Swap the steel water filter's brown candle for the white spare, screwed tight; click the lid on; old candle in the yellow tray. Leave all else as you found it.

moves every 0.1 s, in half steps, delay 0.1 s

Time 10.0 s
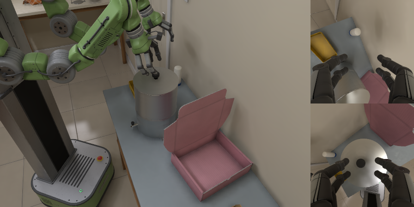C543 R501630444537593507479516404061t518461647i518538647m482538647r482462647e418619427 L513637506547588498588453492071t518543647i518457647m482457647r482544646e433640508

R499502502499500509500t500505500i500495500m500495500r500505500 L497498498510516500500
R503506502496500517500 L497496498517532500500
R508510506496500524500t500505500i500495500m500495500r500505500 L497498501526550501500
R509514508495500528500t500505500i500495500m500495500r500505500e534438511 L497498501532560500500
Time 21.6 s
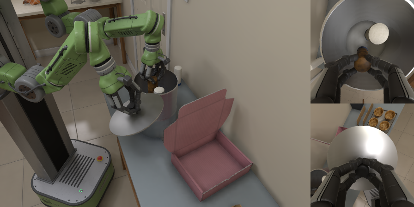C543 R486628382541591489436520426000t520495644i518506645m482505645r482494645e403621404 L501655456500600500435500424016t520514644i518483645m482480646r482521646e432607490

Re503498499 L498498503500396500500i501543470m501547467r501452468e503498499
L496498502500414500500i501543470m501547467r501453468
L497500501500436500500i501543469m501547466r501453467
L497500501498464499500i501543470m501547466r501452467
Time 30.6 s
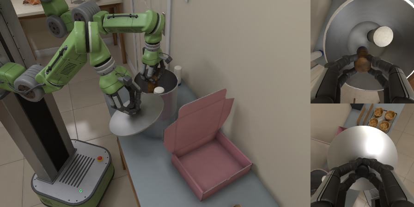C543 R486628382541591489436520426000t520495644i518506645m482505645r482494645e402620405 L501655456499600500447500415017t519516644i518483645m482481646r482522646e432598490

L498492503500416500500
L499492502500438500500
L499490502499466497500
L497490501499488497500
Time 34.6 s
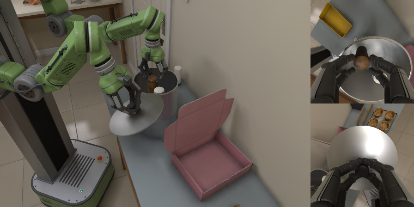C543 R486628382541591489436520426000t520495644i518506645m482505645r482494645e402620405 L501652456500600500577500436034t518524647i518475647m482475646r482525647e435614488

L496506502500600500500
L497512501500588500500
L497514501500566500500
L499512502500542500500
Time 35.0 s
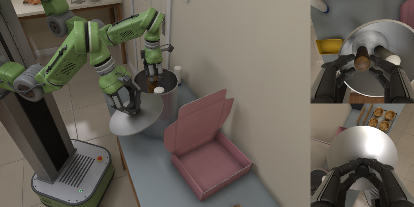C543 R486628382541591489436520426000t520495644i518506645m482505645r482494645e402620405 L501654456500600500516500401034t518524647i518475647m482476646r482525647e436619488

L498508503500520500500
hold
Lm500498501
hold
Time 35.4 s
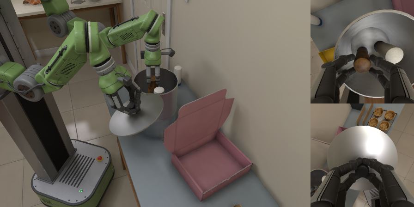C543 R485628382541591489436520426000t520495644i518506645m482505645r482494645e402620405 L501655456500600501502501400034t518524647i518475647m482477646r482525647e436620488

L498500503t500497500i500503500r500497500
Lt500492500i500509500r500491500
Lt500498499i500504499m500503499r500496499
Lt500492497i500513495m500514496r500486495
Lt500485493i500524489m500528489r500474488
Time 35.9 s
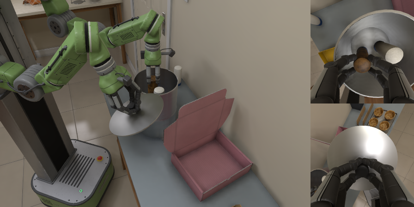C543 R485628382541591489436520426000t520495644i518506645m482505645r482494645e402620405 L501655456500600501502501400025t518521646i518479647m482477646r482523647e436620488

Lt500478490i500531484m500534484r500465483
L499498502498496499500i500528486
L497498501498476499500
L497498501500450500500
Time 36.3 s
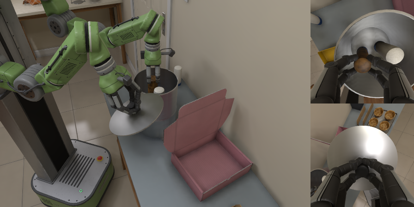C543 R485628382541591489436520426000t520495644i518506645m482505645r482494645e402620405 L501655456500600500510500401020t519518645i518483645m482480646r482522646e436620488

L499498502500424500500t499483493i500524489m500528487r500470486
L499498502501406498500t499487495i500519492m500524490r500475489
L499498502499398497500t499484493i500523489m500528487r500471487
L499498502498396499500t500482492i500526487m500531485r500468485
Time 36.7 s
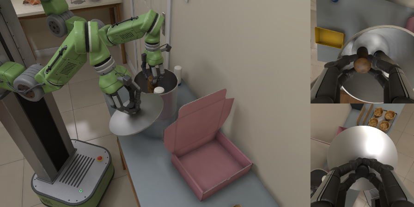C543 R485628382541591489436520426000t520495644i518506645m482505645r482494645e402620405 L501655457500600500569500428020t519518645i518482645m482480646r482521646e435616489

L500498500500394500500t500481491i500528486m500533484r500467484
L500498500500396500500
L500498500499396497500
L501498498501396498500
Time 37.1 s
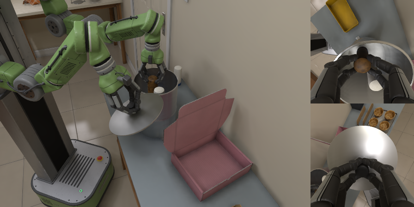C543 R485628382541591489436520426000t520495644i518506645m482505645r482494645e402620405 L500655457500600500600500499019t519517645i518482645m482480646r482521646e433612489

L503498499500396500500
L503498499499396497500
L503498499501396498500
L503498499501396498500e501494498
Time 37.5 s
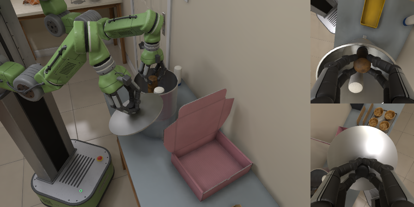C543 R485628382541591489436520426000t520495644i518506645m482505645r482494645e402620405 L500655456500600500578500563019t519517645i518482645m482480646r482521646e433608490

L504498501501396498500
L504498501501396498500e503500499
Re503498499 L503498502501396498500e504508498
L505498503500396500500
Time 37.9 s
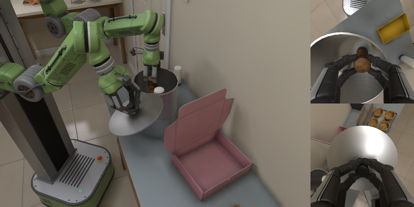C543 R485628382541591489436520426000t520495644i518506645m482505645r482494645e403620404 L500655456500600500500500600019t520517645i518482645m482480646r482521646e433607490

L505498503500396500500
L504498505501396498500
L504498505501396498500
L504498505500396500500
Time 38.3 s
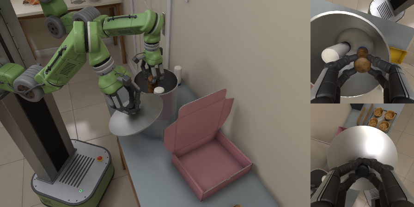C543 R485628382541591489436520426000t520495644i518506645m482505645r482494645e402620404 L500655456500600500436500577019t520517645i518483645m482480646r482521646e432604490

L504498505500396500500
L501498506500396500500t498482492i501527486m501532483r501466483
L501498506500396500500
L501498506500396500500
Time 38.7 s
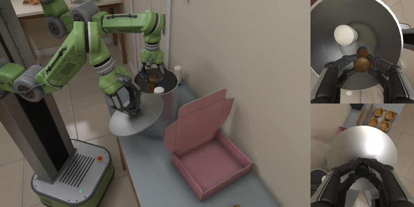C543 R486628382541591489436520426000t520495644i518506645m482505645r482494645e402620405 L501655456500600500400500499019t519518645i518483645m482480645r482521646e432599490

L501498506500396500500i501527486m501532483r501467483
L499498504500396500500
L499498504500396500500
L499496504500396500500i501527486m501533483r501466483
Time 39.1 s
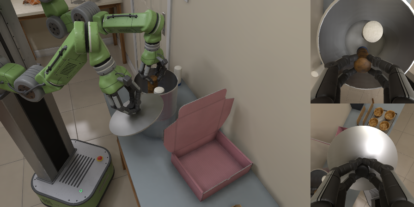C543 R486628382541591489436520426000t520495644i518506645m482505645r482494645e402620405 L501655456500600500424500435019t519518645i518483645m482480645r482521646e432599490

L498494503500396500500i501527486m501533483r501467483
L498494503500398500500i501527487m501533483r501466483
L498492503498416499500i501527487m501533483r501466483
L498492503499438497500i501527487m501533483r501466483
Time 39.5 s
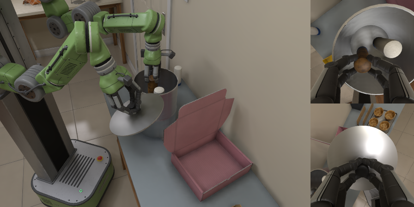C543 R486628382541591489436520426000t520495644i518506645m482505645r482494645e402620405 L501655456499600500490500401019t519518645i518483645m482480646r482521646e432599490

L496492502501466498500i501527486m501533483r501467483
L497496501500490500500i501527486m501533482r501467483
Lt499482492i500528485m500532484r500468484
L497500501500500500500t499488495i500521491m500524490r500475490
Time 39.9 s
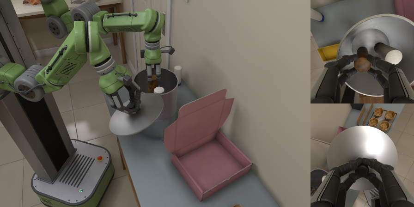C543 R485628382541591489436520426000t520495644i518506645m482505645r482494645e402620405 L501654457500600500512500401018t519517644i518483645m482481646r482521646e431599490

Lt499487494i500522489m500525488r500474488
L497494501t499489495i500519491m500522490r500477490e504504498
L497484501500508500500t499487494i500522489m500525488r500474488e507504497
Re504498498 L497474501500514500500t499488495i500520491m500523490r500476490e507500497
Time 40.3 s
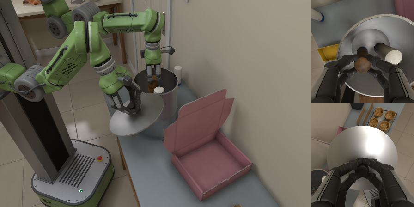C543 R486629382541591489436520426000t520495644i518506645m482505645r482494645e402620405 L501653456500600500511500401018t520517644i518483645m482480646r482521646e432599490

L497462501500520500500m500524490
L496454502498526499500
L492444504498536496500t499486493i500524488m500527487r500472487
L487440505498544492500t499483492i500527486m500530485r500469485
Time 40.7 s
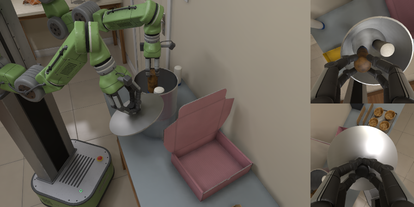C543 R486628382541591489436520426000t520495644i518506645m482505645r482494645e402620405 L501645456501600499493500400018t520517644i518483645m482481646r482521646e432598490

L479444510496544485500t499482492i500528485m500532484r500467484
L471448514493540478500
L467452516490532472500
L464452517490524469500
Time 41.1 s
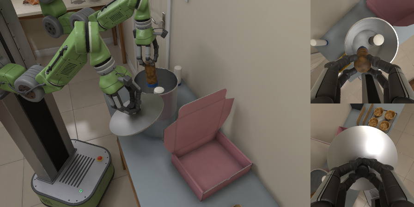C543 R486628382541591489436520426000t520495644i518506645m482505645r482494645e402620405 L496632459517598492460499408017t520516644i518483645m482481646r482521646e425609493

L462448520488512468500
L468444522485502468500
L497446537484492470500
L528454555482484473500
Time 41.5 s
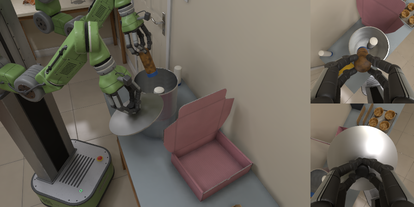C543 R485628382541591489436520426000t520495644i518506645m482505645r482494645e402620405 L492620464540590481457500410017t520516644i518483645m482481646r482521646e417619498

L547480573480478477500
L551510585482476480500
L539536589485474490500e484538530
L519554586489474502500
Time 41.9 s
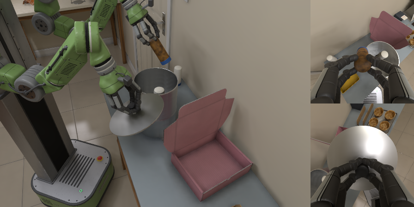C543 R486629382541591489436520426000t520495644i518506645m482505645r482494645e402620404 L503621481555580478473492404017t520516644i518483645m482481646r482521646e417627505

L497568575495478514500
L482576563500480524500
L470580547506482531500
L465582537508486534500
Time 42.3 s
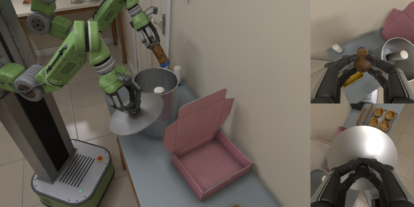C543 R485628382541591489436520426000t520495644i518506645m482505645r482494645e402620405 L500638496544589485490488401017t520516644i518483645m482481646r482521646e412630508

L463580530510488536500
L462578527510490536500
L461580522511490534500
L462584520511492534500
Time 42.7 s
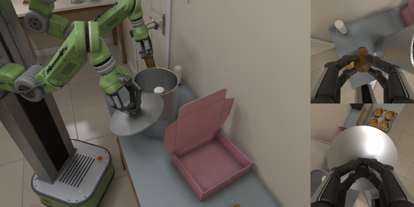C543 R486628382541591489436520426000t520495644i518506645m482505645r482494645e402620405 L492657502519598495501494400017t520516644i518483645m482481646r482521646e410628509

L467584516509492530500
L475578515506494523500
L484562509503496514500e502504501
L491542506501498506500e497500501
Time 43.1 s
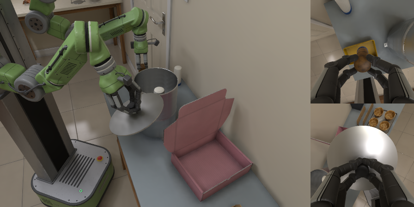C543 R486628382541591489436520426000t520495644i518506645m482505645r482494645e402620405 L487673505502600500505500400017t520516644i518483645m482481646r482521646e411630508

L493520503e497500501
L496504499500500500500
hold
hold
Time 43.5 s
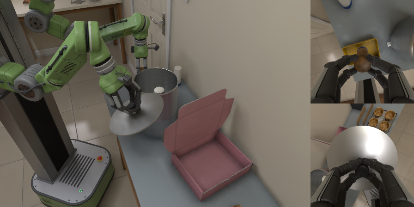C543 R486628382541591489436520426000t520495644i518506645m482505645r482494645e402620405 L486677506500600500506500400017t520516644i518483645m482481646r482521646e410629509

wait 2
L497508501
L496522499
L496532499
L497536501
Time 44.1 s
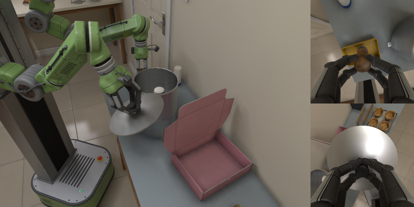C543 R486628382541591489436520426000t520495644i518506645m482505645r482494645e402620405 L486681506500600500506500400017t520516644i518483645m482481646r482521646e409632509

L497534501
L497528501
L497520501
L497512501
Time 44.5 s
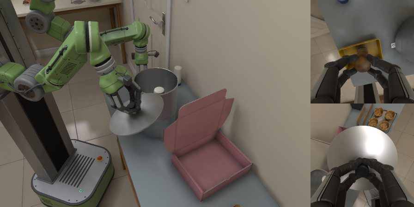C543 R486628382541591489436520426000t520495644i518506645m482505645r482494645e402620405 L486688506500600500506500400017t520516644i518483645m482481646r482521646e409634509

L498504499
hold
L497504501
hold
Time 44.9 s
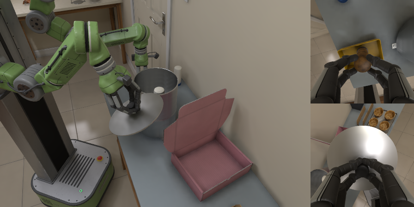C543 R485628382541591489436520426000t520495644i518506645m482505645r482494645e402620405 L486689506500600500506500400017t520516644i518483645m482481646r482521646e409634509

Lt499483492m500531484r500468484
Lt499491496i500518492m500521491r500478491
L497502501t499507501i500498499m500500499r500498498
L497500501t499518502i500483501m500485501r500513500
L497494501t499520502i500480502m500482501r500516501
L499476502500502500500t499517502i500479502m500481501r500517501
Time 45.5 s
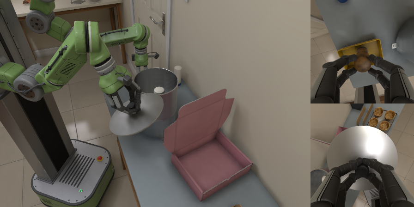C543 R486628382541591489436520426000t520495644i518506645m482505645r482494645e402620405 L486689506500600500506500400035t519527646i518476645m482475646r482526646e409634509

L503456502500512500500t499506501i500491501m500492501r500508501
L520456509500544500500i500498500m500498500r500502500
L541466518500576500500r500499500
Re503498499 L555476523500592500500e564504505
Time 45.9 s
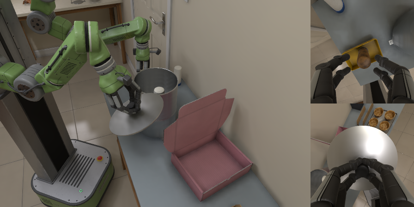C543 R485628382541591489436520426000t520495644i518506645m482505645r482494645e402620405 L489681507500600500482500402058t518537647i518463647m482463647r482537647e412632509

L560486526500596500500i500501500m500501500r500499500
L563492528500598500500
L565492529500600500500
L565496529501600498500
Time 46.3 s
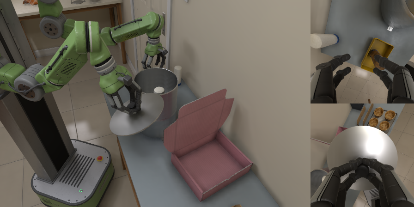C543 R486628382541591489436520426000t520495644i518506645m482505645r482494645e402620405 L505679514499600500415499447057t518537647i518464647m482464647r482536647e430632511

L565496529499600497500
L565496529499598497500
L565498529501598498500
L565500529501600498500
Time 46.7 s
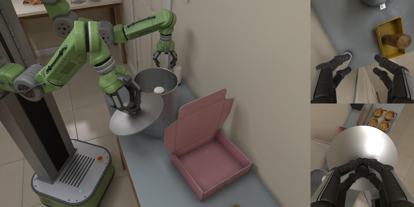C543 R486628382541591489436520426000t520495644i518506645m482505645r482494645e402620405 L518678519499600500401499510057t518537647i518464647m482464647r482536647e441630513

L561500527499598497500
L554500524499590497500
L544502520501578498500
L530504513501558498500
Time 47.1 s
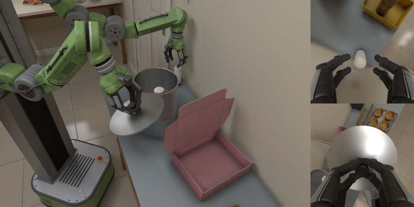C543 R486628382541591489436520426000t520495644i518506645m482505645r482494645e402620405 L533679526499600500436499577057t518537647i518464647m482464647r482536647e457623517

L519506508499540497500
L507504504499522497500
L500500500
L497500498501500498500
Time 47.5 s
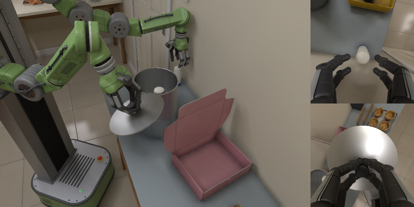C543 R486628382541591489436520426000t520495644i518506645m482505645r482494645e402620405 L536680527499600499452500588057t518537647i518464647m482464647r482536647e459622518

L497498498
L496498499t500496500i500503500m500503500r500497500
L496506499t500491500i500509500m500508500r500492500
L494516501t500497499i500504499m500504499r500496499
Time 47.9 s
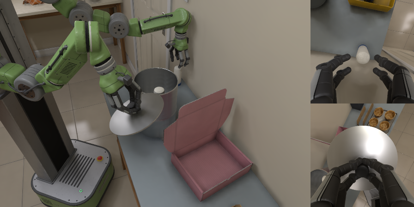C543 R486628382541591489436520426000t520495644i518506645m482505645r482494645e402620405 L536681527500600500452500588051t518533647i518466647m482466647r482534647e459622518

L494522501t500488497i500517496m500517496r500483496
L496526499t500496500i500503500m500503500r500497500
L496526499i500504501m500503501r500497501
L496522499t500495499i500507499m500507499r500493499
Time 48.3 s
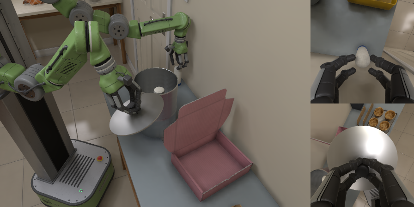C543 R486628382541591489436520426000t520495644i518506645m482505645r482494645e402620405 L536686527500600500452500588034t518525646i518476645m482476645r482525645e459624518

L496518499t500484494i500523492m500523492r500477492
L497512501t501500500i500499500m500499500r500500501
L496506499t500505502i500493502m500494502r500506502
Lt500507503i500491503m500492503
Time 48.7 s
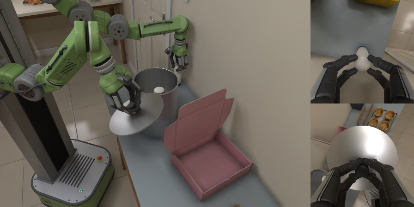C543 R485628382541591489436520426000t520495644i518506645m482505645r482494645e402620405 L536690527500600500452500588028t519523646i518479645m482478645r482522646e459624518

Lm500494502r500506501
Lt500501500i500498501m500497501r500502501
Li500501500m500501500r500500501
Lr500499500
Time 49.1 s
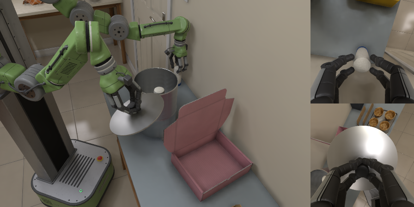C543 R486628382541591489436520426000t520495644i518506645m482505645r482494645e402620405 L536690528500600500452500588037t518526647i518473647m482473647r482527647e459625518

L497494498
L497494498r500499499
L497496498
hold
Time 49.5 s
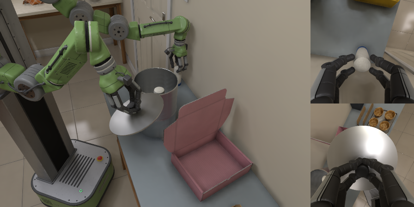C543 R486628382541591489436520426000t520495644i518506645m482505645r482494645e402620405 L535690527500600500452500588036t518526647i518474647m482474647r482525646e459625518

hold
Lt500497500i500504499m500504499r500498500
Lt500492500i500509499m500509499r500492500
Lt500496500i500503499m500503499r500497500
Lt500495498i500509497m500510497r500491497
Lt500488495i500518493m500520492r500480492
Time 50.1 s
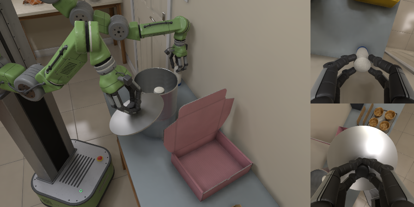C543 R486628382541591489436520426000t520495644i518506645m482505645r482494645e402620405 L535690527500600500452500588026t518521647i518479646m482478647r482523647e458625518

Lt500486494i500521492m500524491r500478491
Li500519493m500522491
Lm500521492
L497494498i500517493r500479492
L497484498
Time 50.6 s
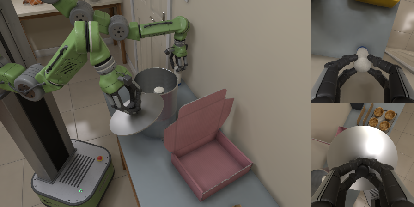C543 R486628382541591489436520426000t520495644i518506645m482505645r482494645e402620405 L535690527500600500452500588021t519519645i518482645m482480646r482521646e458625518

L497472498
L493460496501498498500
L488450492502494494500
L479434481501488488500i500519492m500522491r500477491
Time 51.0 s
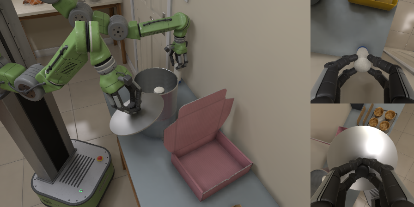C543 R486628382541591489436520426000t520495644i518506645m482505645r482494645e402620405 L535682526502600501450501587021t519519645i518482645m482480646r482521646e456625517

L471422471500480483500t499486494i500522490m500525489r500474489
L463414463499474477500t499483493i500525488m500528487r500471487
L457412456497468476500t499482492i500526487m500529486r500470486
L455412452492464476500
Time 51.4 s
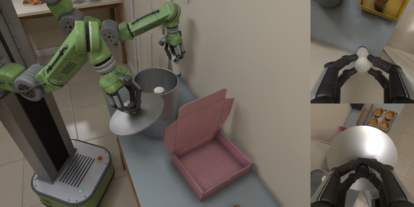C543 R486628382541591489436520426000t520495644i518506645m482505645r482494645e402620405 L528665519518598502436511576020t519518645i518482645m482480646r482521646e444630513

L455414452488460475500
L454416450484458477500t499483493
L454416450479458481500
L454418450475456483500
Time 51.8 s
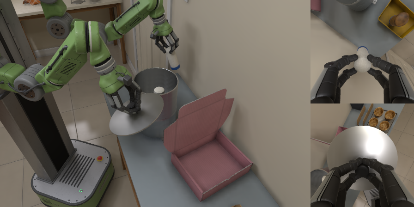C543 R486628382541591489436520426000t520495644i518506645m482505645r482494645e402620405 L519646508536593499420531551020t519518645i518482645m482480646r482521646e432630509

L453420449471454485500
L451422445465454491500
L451426440460454495500
L451432437456454501500e478472490
